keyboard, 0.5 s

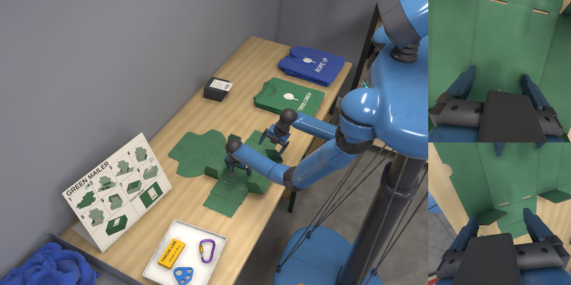R 275 1350 1363, -23 96 13, -85 -27 46, 94. L 130 1431 1297, 16 94 30, 88 0 -47, 94. Base. Camera 2230, 0 70 72, 100 -1 0

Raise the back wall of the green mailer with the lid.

R> a1 f66 s76
